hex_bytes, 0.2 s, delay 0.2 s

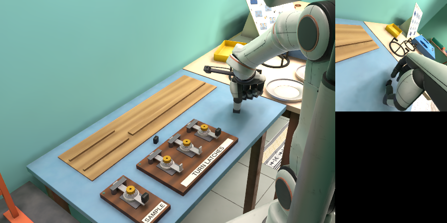R 231 718 1043, 1 100 0, 34 0 94, 15, tips 24 41 155, 24 92 157, 9 62 105, -14 57 94, -30 55 84. Base. Camera 736, -2 57 82, 100 4 0

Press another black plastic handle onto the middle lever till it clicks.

807804832800800800E44800800800800800800800800800800800800800800800800800800
